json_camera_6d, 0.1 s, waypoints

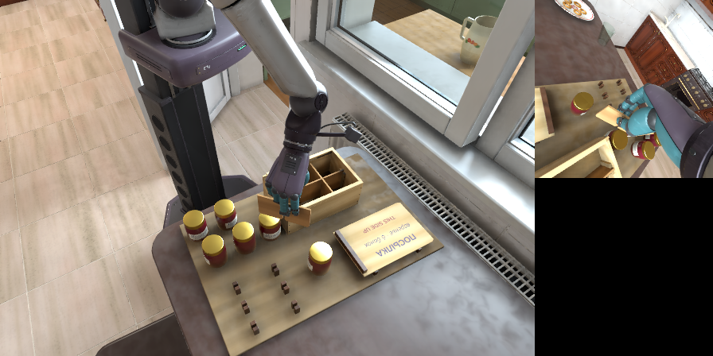R 56 65 784, 2 66 75, -38 70 -61, 0, tips 15 39 124, 24 53 126, 6 54 125, -10 38 59, -21 38 54. Base. Camera 817, -4 -65 -76
{"arm": {"position": [0.056, 0.065, 0.784], "rotation": [0.923, 0.273, -0.272, -0.385, 0.695, -0.607], "gripper": 0.000, "thumb": [0.015, 0.039, 0.124], "index": [0.024, 0.053, 0.126], "middle": [0.006, 0.054, 0.125], "ring": [-0.010, 0.038, 0.059], "little": [-0.021, 0.038, 0.054]}, "base": [0.000, 0.000, 0.000]}

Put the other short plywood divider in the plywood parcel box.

{"arm": {"position": [0.074, 0.027, 0.818], "rotation": [0.748, 0.496, -0.441, -0.664, 0.562, -0.494], "gripper": 0.000, "thumb": [0.017, 0.054, 0.118], "index": [0.021, 0.044, 0.122], "middle": [0.006, 0.047, 0.121], "ring": [-0.010, 0.038, 0.059], "little": [-0.020, 0.038, 0.054]}, "base": [0.000, 0.001, 0.000]}
